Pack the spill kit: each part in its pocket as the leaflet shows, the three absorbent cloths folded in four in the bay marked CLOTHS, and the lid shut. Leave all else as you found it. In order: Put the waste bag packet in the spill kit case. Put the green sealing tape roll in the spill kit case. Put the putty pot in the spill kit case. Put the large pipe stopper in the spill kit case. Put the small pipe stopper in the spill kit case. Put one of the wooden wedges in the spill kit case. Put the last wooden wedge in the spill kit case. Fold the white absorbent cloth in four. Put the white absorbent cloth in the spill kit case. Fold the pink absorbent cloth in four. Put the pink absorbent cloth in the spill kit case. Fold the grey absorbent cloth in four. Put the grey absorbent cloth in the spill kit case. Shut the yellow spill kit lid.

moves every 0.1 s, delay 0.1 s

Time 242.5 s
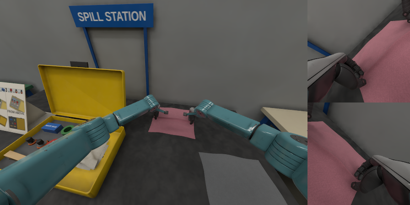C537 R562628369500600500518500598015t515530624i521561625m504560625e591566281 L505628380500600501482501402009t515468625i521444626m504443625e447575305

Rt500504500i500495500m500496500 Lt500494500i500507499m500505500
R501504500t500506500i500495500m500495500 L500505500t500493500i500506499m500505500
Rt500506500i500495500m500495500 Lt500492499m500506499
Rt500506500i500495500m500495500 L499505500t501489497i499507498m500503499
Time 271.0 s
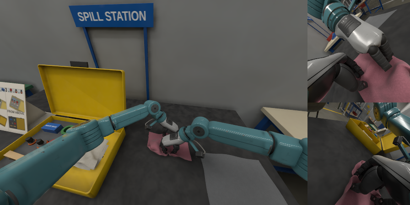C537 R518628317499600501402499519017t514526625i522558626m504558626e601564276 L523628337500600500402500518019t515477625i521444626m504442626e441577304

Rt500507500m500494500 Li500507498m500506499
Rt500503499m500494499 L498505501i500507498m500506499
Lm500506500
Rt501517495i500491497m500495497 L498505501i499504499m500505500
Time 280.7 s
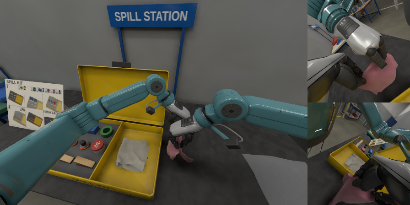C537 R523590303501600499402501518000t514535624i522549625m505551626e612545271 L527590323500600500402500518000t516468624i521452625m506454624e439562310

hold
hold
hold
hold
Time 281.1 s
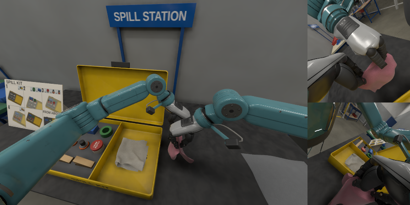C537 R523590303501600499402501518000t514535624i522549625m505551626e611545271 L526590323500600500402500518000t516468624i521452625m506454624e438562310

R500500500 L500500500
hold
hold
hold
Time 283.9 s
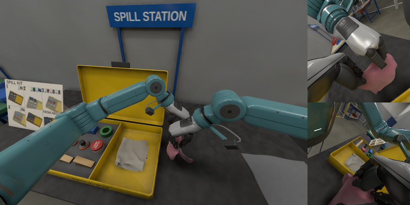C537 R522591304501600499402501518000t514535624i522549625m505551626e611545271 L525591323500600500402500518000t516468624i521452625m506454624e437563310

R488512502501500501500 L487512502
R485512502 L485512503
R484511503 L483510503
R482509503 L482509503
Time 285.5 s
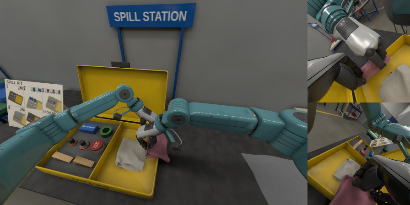C537 R491602309500600500402500518000t514535624i522549625m505551626e586551286 L495602328500600500402500518000t516468624i521452625m506454624e412569302

R481503504 L480502504
R480503503 L480503503
R481504503 L481504504
R481506503 L481506504
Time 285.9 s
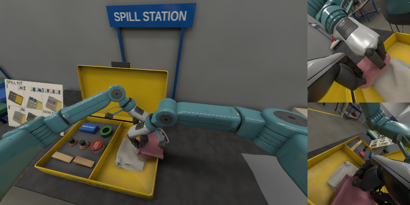C537 R483603311500600500402500518000t514535624i522549625m505551626e577552289 L486603330500600500402500518000t516468624i521452625m506454624e406569299

R482508503 L482508504e488498494
R483510503 L483511503
R485513503e485505501 L485512503
R486514503e485504501 L486513503
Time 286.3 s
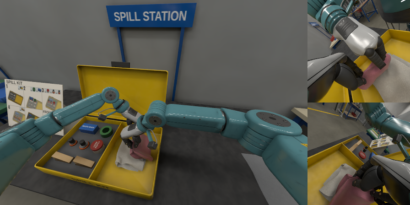C537 R476607312500600500402500518000t514535624i522549625m505551626e570554290 L479607331500600500402500518000t516468624i521452625m506454624e401568296

R486514502 L486514503
R487515502 L486516503
R487516502e486515497 L487515503
R488516502e487520496 L488515502
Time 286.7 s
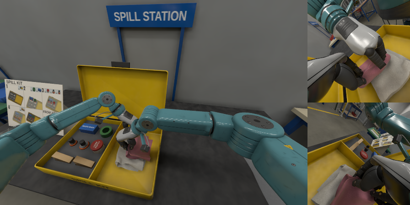C537 R470613313500600500402500518000t514535624i522549625m505551626e563557290 L473613332500600500402500518000t516468624i521452625m506454624e398570293

R490513502e489516496 L490513502
R493511502 L493511502
R495507501 L496507501
R497505500 L497505500
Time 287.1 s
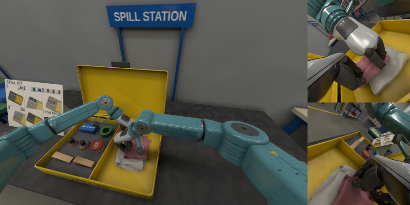C537 R466619314500600500402500518000t514535624i522549625m505551626e558563289 L469619333500600500402500518000t516468624i521452625m506454624e396572291

hold
R500501500
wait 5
R498499499t505530487i497484492m500490494 L499498501t502472489i497518491m499507496
R497498499t503512495i499501499m499504498 L497497502500501500500t500488496i499500498m498492500
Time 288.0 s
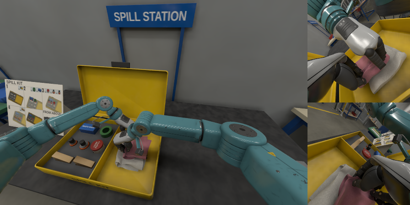C537 R465619314500600500402500518000t514535624i522549625m505551626e557564289 L469619333500600500402500518000t516468624i521452625m506454624e396572290

R496496500t501490500i500520501m499519500 L495496502t499507500i500478502m499481501
R495495501500501500500t501482500i500524500m499523500 L495495502t499515500i500473500m500477501
R494495501t501479501i499524499m500519499 L494495501t499519501i500474499m501482500
R494496501t500488500i499512499m500510499 L494496501t499511501i500488499m501486500
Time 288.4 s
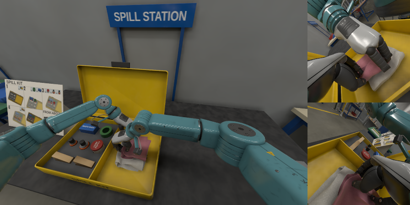C537 R464618314500600500402500519022t515529624i522565626m504567626e556563289 L467618334500600500402500519022t516473624i521434626m503437625e396571290

R495496501t500496500i499504500m500503500 L495496501t500503500i500497500m501492500
R496495501 L496495501m500496500
R497494501 L497494500t500499500
R497492501 L497492500i500501500
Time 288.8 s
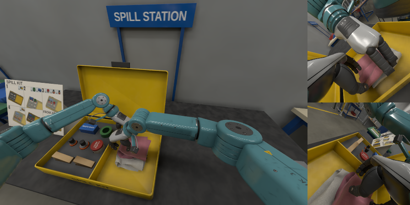C537 R462616314500600500402500519044t515517624i521577625m504576625e553562289 L465616334500600500402500519044t515483624i521423625m504424625e394570290

R498489500 L498489500
R499486500 L500487500
R501484500 L501485500
R502483500 L502482500
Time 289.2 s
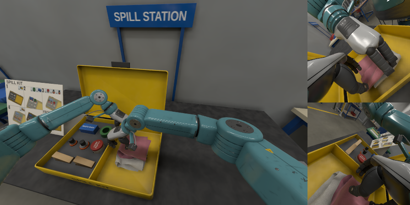C537 R461611315500600500402500519044t515517624i521576625m504576626e553560289 L464611334500600500402500519044t515483624i521424625m504424625e394568290

R503481499 L503481500
R505481499 L504481499
R505484499 L505483499
R504487499e505490502 L505487499
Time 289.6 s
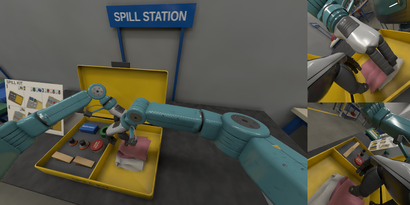C537 R462604314500600500402500519044t515517624i521576625m504576626e555556290 L465604334500600500402500519044t515483624i521424625m504424625e394566292

R503493500
R501498500 L501498500
hold
hold
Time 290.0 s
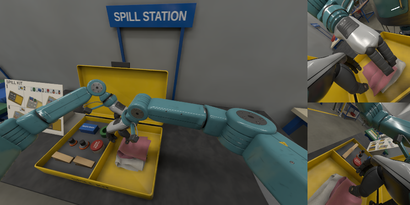C537 R463600314500600500402500519044t515517624i521576625m504576626e556553291 L466600334500600500402500519044t515483624i521424625m504424625e395565292

R503500500t500502500i500499500m500499500 Lt500498500i500501500
R506499499t500508499i500496499m500497499 L500499500t501491499i500506500m500502500
R511499498t500502500i500499500m500499500 Lt500498500i500501500m500501500
R516498497t500507499i500496499m500497499 L500498500t500491498i500506499m500504499
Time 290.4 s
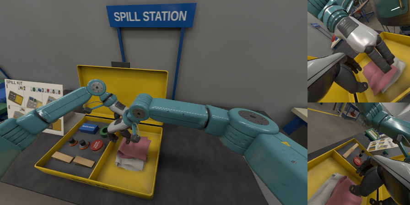C537 R465600314500600500402500519038t515521624i521574625m504574625e557553291 L467600334500600500402500519037t516478624i521427625m504425625e395565293

R522498496t500498501i500500501m500500501 L500498500t499503500i500499500m500501500
R528498495500501500500 L500498500
R532498494500503500500 L500498500500499500500
R533498494499506500500 L500498500500497500500
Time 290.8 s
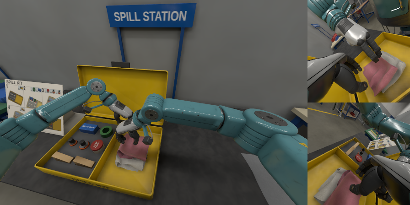C537 R475599312500600501402500520038t515521625i521574626m504574626e567554290 L467599334500600500402500519037t515479624i521427625m504426625e395564293

R534498494499509500500e534494493 L501498500500494500500
R534498493500512499500e534493492 L501498500500491500500
R534498493500515499500 L503498499500488500500
R534498494499517500500 L505499498500485500500e492496494
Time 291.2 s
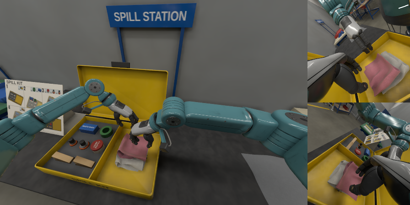C537 R490598309500600501406500535039t515520625i521574626m504574626e582552288 L467598334500600500400500508039t515480624i521426625m504426625e393564292

R535498495500517500500 L508499497500482500500
R535499495500518500500 L510499496500481500500
R535500497499518499500 L511500496500481500500
R535500500499518499500 L512500497500481499500
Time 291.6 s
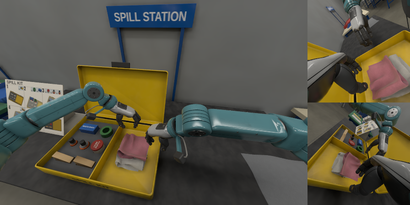C537 R505598307499600500419499558039t515520625i521574626m504574626e596552282 L471598333500600500402500482039t515480624i521426625m504426625e391563290

R535501501500518500500 L512499496500481499500
R535501501500517500500 L512499495500481500500
R536500502500517499500 L513500496500481500500
R536500503500518499500e522497482 L512500496500481500500
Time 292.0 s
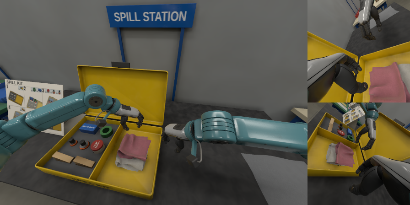C537 R520598308500600500436500577039t515520625i521574626m504574626e607553274 L476598331500600500411500455039t515480624i521426625m504426625e391564290

R535500502500518500500e520496482 L512500496500481500500
R535500502500518500500 L512500496500481500500
R536500502500518499500 L512500496500481500500
R534500503500518499500 L513500496500481500500
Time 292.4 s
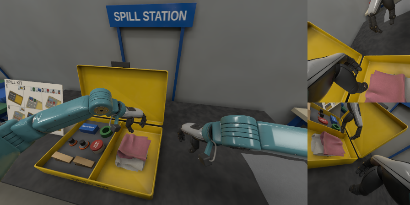C537 R535597308500600500459499591039t515520625i521574626m504574626e615551266 L481597329500600500427500432039t515480624i521426625m504426625e394565292

R530500503500518500500 L513500496500481500500
R526500504499518500500 L512500496500481500500
R520500505499517500500 L512500496500481500500
R514500506500517499500 L512500496500482500500
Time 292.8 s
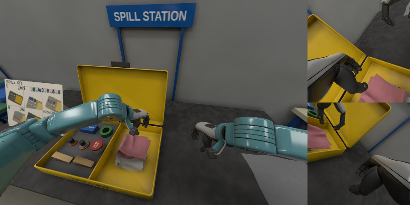C537 R548597310500600500485500599039t515520625i521574626m504574626e620551259 L486597328500600500449500414039t515480624i521426625m504426625e402569296

R509500507500517499500 L512500496500482500500e525503511
R504500508500516500500 L511500496500483500500
R502500508500513500500 L510500496500486500500
R501500506500510499500 L508500497500489500500
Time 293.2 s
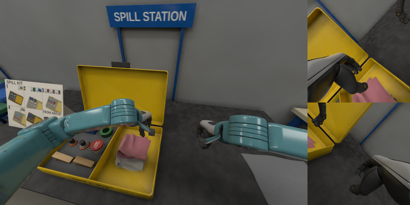C537 R551598313500600500509500600039t515520625i521574626m504574626e619552262 L491598326501600500472500404039t515480624i521426625m504426625e412571301

R501500504500506499500 L505500498500493501500
R500500502500504500500 L503500499500496501500
R500500501
hold
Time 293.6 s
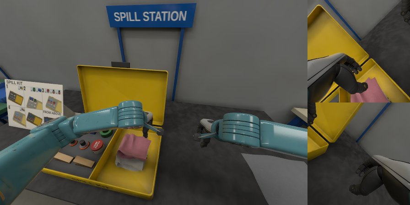C537 R551598314500600500518500598039t515520625i521574626m504574626e616553264 L493598325500600500482500402039t515480624i521426625m504426625e418572303

hold
hold
B500498500
B498492500
B495485500
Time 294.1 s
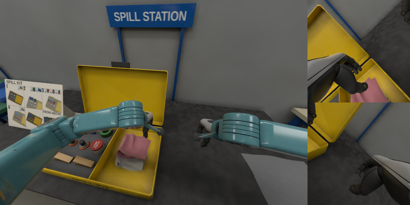C537 R552598315500600500518500598039t515520625i521574626m504574626e616553264 L493598325500600500482500402039t515480624i521426625m504426625e419572303

L502500499 B492478500
B490470500
R500500500 B489463500
B487457500
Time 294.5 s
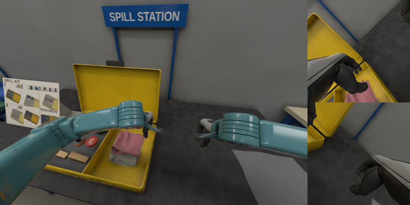C537 R552598315500600500518500598039t515520625i521574626m504574626e615553265 L493598325500600500481500402039t515480624i521426625m504426625e417572304

B484452499
B482447499
B482443500
B481439500
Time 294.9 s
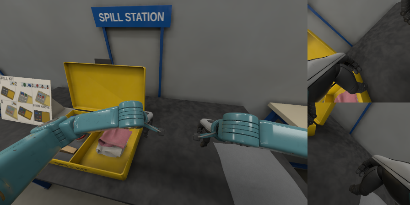C537 R551598315500600500518500598039t515520625i521574626m504574626e613553266 L493598325500600500481500402039t515480624i521426625m504426625e416572305

B480436500
B479435500
B479435499
B479435499
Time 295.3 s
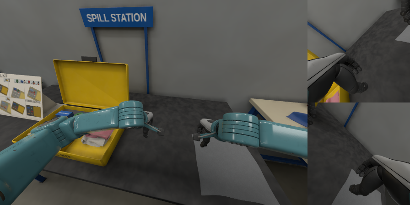C537 R551598315500600500518500598039t515520625i521574626m504574626e613553267 L493598325500600500481500402039t515480624i521426625m504426625e415572305

B479436500
B480437500
B481440499
B482444499
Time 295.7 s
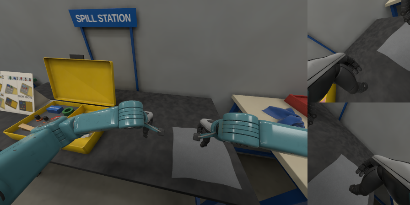C537 R551598315500600500518500598039t515520625i521574626m504574626e613553266 L493598325500600500482500402039t515480624i521426625m504426625e415572305

B484449500
B486454500
B487460500
B489467500
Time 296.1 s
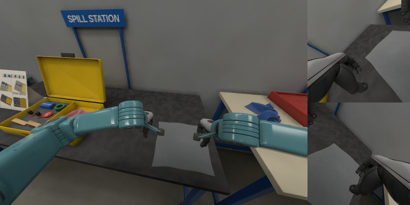C537 R551598315500600500518500598039t515520625i521574626m504574626e614553266 L493598325500600500482500402039t515480624i521426625m504426625e416572304

B491473500
B494480500
B496488500
hold
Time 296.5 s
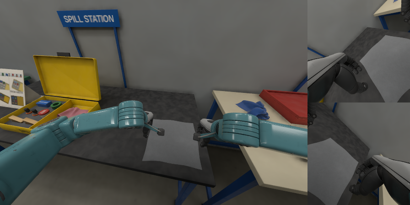C537 R551598315500600500518500598039t515520625i521574626m504574626e615553265 L493598325500600500482500402039t515480624i521426625m504426625e418572303

hold
hold
hold
hold
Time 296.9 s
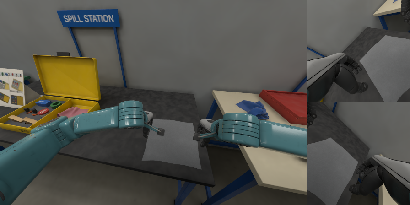C537 R551598315500600500518500598039t515520625i521574626m504574626e616553264 L493598325500600500482500402039t515480624i521426625m504426625e419572303

hold
hold
R501502502 L500502502
R501504504 L501504504
R502508508 L502508508
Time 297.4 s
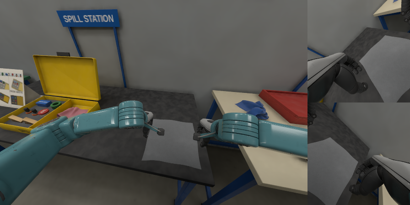C537 R552598315500600500518500598039t515520625i521574626m504574626e616553265 L493598326500600500482500402039t515480624i521426625m504426625e419572303

R503511513500499500500 L503511511500499500500
R504514516 L503514514
R504516517 L504516516
R505517518501499500500 L504518517500499500500
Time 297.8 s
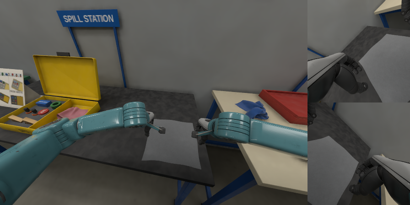C537 R553603321500600499517501599039t515520625i521574626m504574626e616555265 L494603331500600500483500402039t515480624i521426625m504426625e419574302

R505517518 L504518517
R504517517 L503518515501499499500
R503519515500499500500 L503519513501499499500
R503521513 L502521511
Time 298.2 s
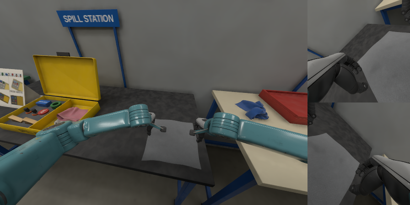C537 R555611328500600500516500599039t515520625i521574626m504574626e614558265 L496611338500600500484500401039t515480624i521426625m504426625e420576301

R504522511e496507501 L502522509
R502524507e497508501 L502523507
R501523505e497509500 L501523504
R501521502 L500520502500499500500
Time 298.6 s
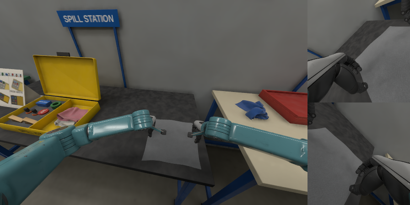C537 R556620332500600499515501599039t515520625i521574626m504574626e612562266 L497621341500600500484500401039t515480624i521426625m504426625e421579300

R500516501 L500515501
R500511500 L500511500
R500507500 L500507500
R500503500
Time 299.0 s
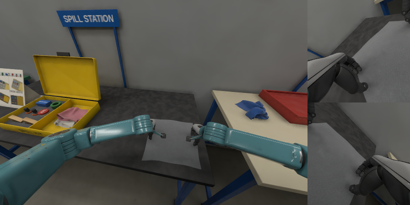C537 R556627333500600500515500599039t515520625i521574626m504574626e611565266 L497627342500600500485500401039t515480624i521426625m504426625e422582298

hold
hold
R500501500 L500501500
R500502500 L500502500
R500503500 L500503500
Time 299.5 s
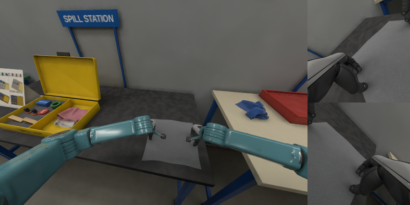C537 R556627333500600500515500599039t515520625i521574626m504574626e611566266 L497627342500600500485500401039t515480624i521426625m504426625e422583298

R500503500 L500503500
R500504500m500500499 L500503500
R500505500 L500504500
R500504499 L500504500
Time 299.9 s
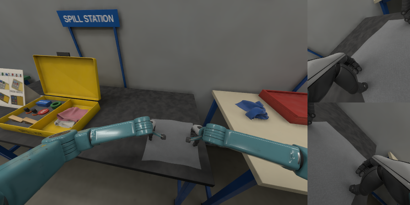C537 R556628333500600500515500599039t515520625i521574626m504574625e611567266 L497628342500600500485500401039t515480624i521426625m504426625e422583298

L500504500i500499500
hold
Lt501500501m500500501
Ri501500499
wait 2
Rt500499499 Lm500499500
Ri500500501
Rt500504500i499497501m500496501 Lt501494500i500504500m500505500
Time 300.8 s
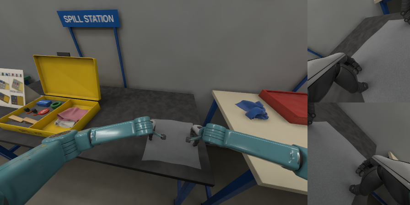C537 R556628333500600500515500599039t515520624i522574625m504574625e611567266 L497628342500600500485500401039t515480625i521426625m504426625e422583298

Rt500504501i499496501
R500504499i500495500m500495500 Lt501494500i500504500m500505500
Rt500504500i500494500m500495500 L499503500t501494499i500504500m500505500
Rt500505500i500493500m500495500 Lt500494499i500504500m500505500
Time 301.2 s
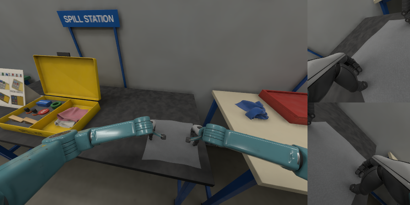C537 R556628333500600500515500599032t515522625i521570626m504570625e611567266 L497628342500600500485500401031t515477625i521430625m504431625e422583298

Rt500505500i500494500m500495500 Lt500495500i500504500m500505500
Rt500506500i500493500m500495500 L500503500t500496500i500504500m500505500
Rt501506500i500493500m500495500 L500504500t500496500i500504500m500505500
R501504500t501506500i500493500m500495500 Lt500495500i500504500m500505500
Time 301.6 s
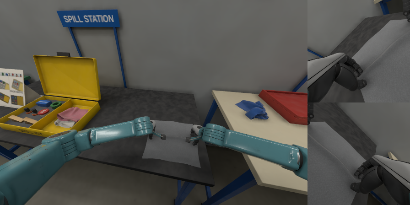C537 R556628333500600500515500599021t515527625i521562626m504563625e611567266 L497628342500600500485500401020t515471624i521435625m504438625e422583298

Rt500506499i500492499m500495500 Li500504500m500505500
Rt500506499i500492499m500495500 Lt501495500i500504500m500505500
Rt500506500i500493499m500495500 L499503500t501494500i500504500m500505500
Ri500494499m500495500 Lt501494500i500504500m500505500
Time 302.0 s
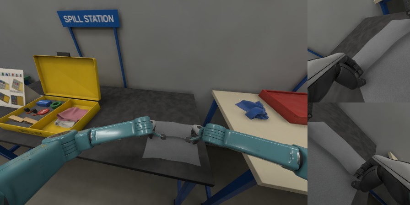C537 R556628333500600500515500599007t515533624i521553626m504557625e611567266 L497628342500600500485500401011t515468625i521440625m504444625e422583298

Rt500505500i500495499m500495500 Lt500494500i500504500m500505500
Rt500506500i500496499m500495500 Lt500494500i500505500m500505500
Rt500502499m500495500 Lt500494499i500505500m500505500
Rt500504499i500499500m500499500 Lt500492499i500505500m500505500
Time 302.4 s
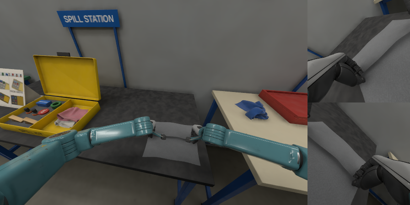C537 R556628333500600500515500599000t515535625i522550626m504551626e611567266 L497628342500600500485500401000t515462625i521445626m504449626e422583298

Rt501517494i498491496m500495497 L499504501t500497499i500506499
R500503499t503529489i497483492m501492495 Li500507499m500501499
Rt504536483i497478489m501490494 L499504500t501489497m500504498
R501503500 Lt502476491i498512494m501508496
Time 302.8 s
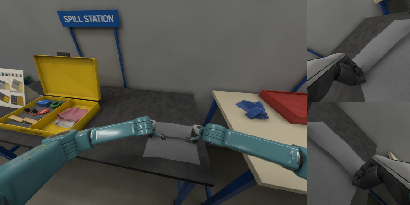C537 R556628333500600500515500599000t515537625i522550625m504549625e611567266 L497628342500600500485500401000t515464626i522449626m504451626e422583298

R501504500 Lt504465484i497519490m501511494
Lt505462482i498521489m501512493
hold
hold
